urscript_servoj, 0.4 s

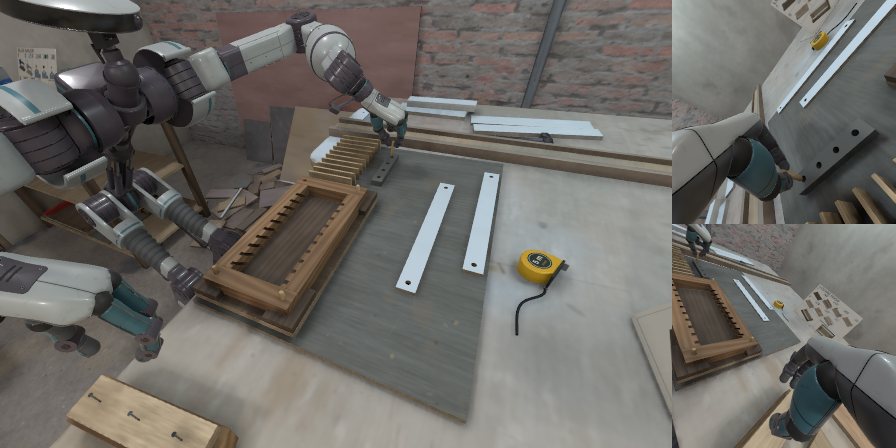R joints 129 85 -74 113 99 -69 -3, 656 -438 184, 0 0 -100, 86 51 0, 53, tips 21 21 153, 30 94 155, 6 95 155. L joints 148 67 -111 119 52 -75 53, 746 381 84, 6 34 -94, -100 -1 -6, 0, tips 21 -46 153, 24 -70 155, 9 -54 80. Torso joints 258. Base. Camera 1013 -480 525, -38 66 -65, 89 44 -8
servoj([2.2509, 1.4867, -1.2900, 1.9654, 1.7208, -1.2080, -0.0438]) # right
rq_move(142) # right
set_thumb([0.021, 0.021, 0.153]) # right
set_index([0.030, 0.094, 0.155]) # right
set_middle([0.006, 0.095, 0.155]) # right
servoj([2.5903, 1.1752, -1.9454, 2.0856, 0.9030, -1.3041, 0.9275]) # left
rq_move(255) # left
set_thumb([0.021, -0.046, 0.153]) # left
set_index([0.024, -0.070, 0.155]) # left
set_middle([0.009, -0.054, 0.080]) # left
set_torso([0.258])
set_base([0.000, 0.000, 0.0000])

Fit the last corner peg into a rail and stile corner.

servoj([2.2522, 1.4872, -1.2891, 1.9654, 1.7215, -1.2092, -0.0440]) # right
servoj([2.6320, 1.1397, -1.9038, 2.1829, 0.9553, -1.4227, 0.9969]) # left
set_thumb([0.023, -0.059, 0.148]) # left
set_index([0.026, -0.058, 0.151]) # left
set_middle([0.009, -0.055, 0.079]) # left
set_torso([0.257])
